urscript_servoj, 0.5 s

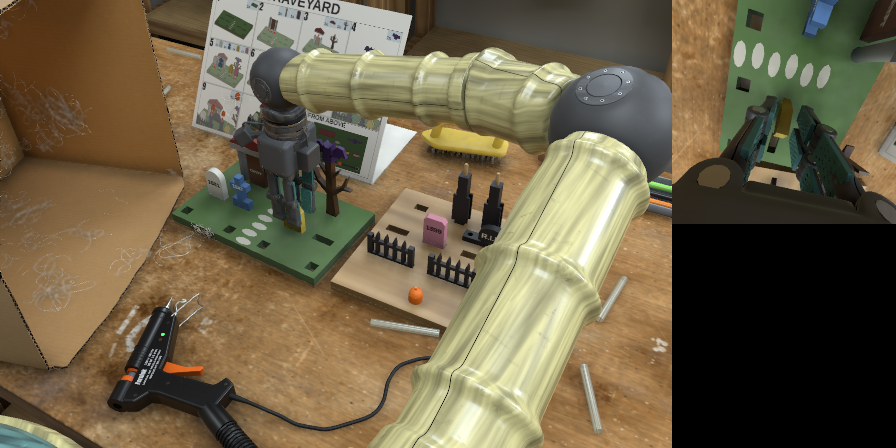R joints 111 31 64 94 -73 -75 -5, 792 -89 70, 0 0 -100, 88 -47 0, 26. Torso joints 588. Base. Camera -54 -280 782, 74 11 -66, 11 -99 -4
servoj([1.9340, 0.5414, 1.1247, 1.6435, -1.2657, -1.3057, -0.0937])
rq_move(195)
set_torso([0.588])
set_base([0.000, 0.000, 0.0000])

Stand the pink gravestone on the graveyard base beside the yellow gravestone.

servoj([1.9997, 0.5449, 1.1715, 1.6211, -1.2061, -1.3948, -0.1145])
set_base([0.000, 0.000, -0.0001])
